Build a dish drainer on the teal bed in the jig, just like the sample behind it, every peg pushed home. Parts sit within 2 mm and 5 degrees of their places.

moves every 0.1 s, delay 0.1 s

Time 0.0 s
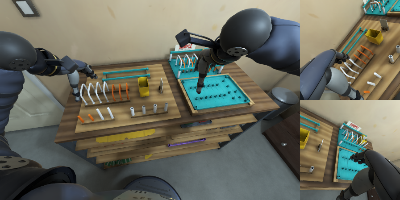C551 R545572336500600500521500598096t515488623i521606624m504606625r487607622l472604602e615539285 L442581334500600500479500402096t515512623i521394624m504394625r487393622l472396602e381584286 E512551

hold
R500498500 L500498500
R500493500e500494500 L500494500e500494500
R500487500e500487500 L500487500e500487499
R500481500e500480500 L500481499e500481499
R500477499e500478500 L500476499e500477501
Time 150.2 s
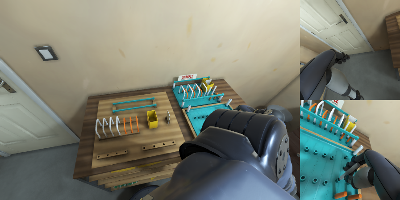C548 R638664362493599510506490599003t515539624i525559626m506554625r491535564l479539556e598611270 L385581245500600500566500425096t515512623i521394624m504394625r487393622l472396602e388585167 E459549

R500513498r500500501
Ri500499500
hold
hold
R500508497
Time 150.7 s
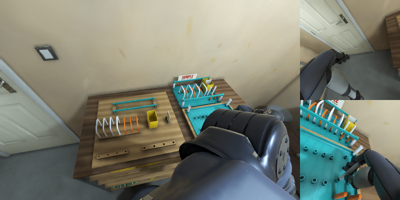C548 R639664363494599511506490599003t515539624i525560627m506554625r491535564l479539556e598611270 L386582245500600500566500425096t515512623i521394624m504394625r487393622l472396602e389585167 E459549

R500504497
R501500498
R501497499
R501497499
Rr500499500
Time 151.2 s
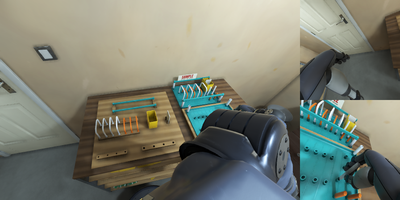C548 R638663361492599509507491599003t515539624i525560627m506554625r491535565l479539556e598610268 L385581245500600500566500425096t515512623i521394624m504394625r487393622l472396602e388585167 E459549

R500499499
hold
hold
hold
R500501499500500502500
R499502497500500504500
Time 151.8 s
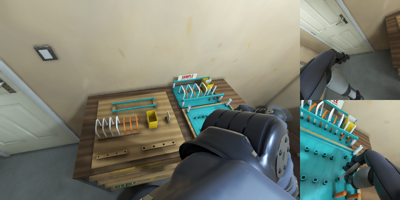C548 R638663361492599509507491599003t515539624i525560627m506554625r490534565l479539556e598610269 L385581245500600500566500425096t515512623i521394624m504394625r487393622l472396602e388585167 E459549

R500502497500500504500
R500502498
R500504499499500501500r500500501
R500507499
R500510499
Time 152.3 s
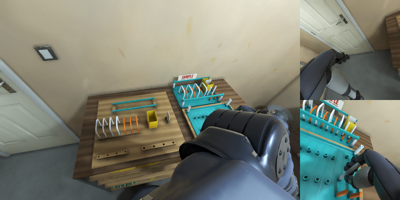C548 R638663361488599509507492599003t515539624i525560627m506554625r490534565l479539556e598610269 L385581245500600500566500425096t515512623i521394624m504394625r487393622l472396602e388585167 E459549

R500513499
R500515499
R500516499i500499500
R500517498
R500517498
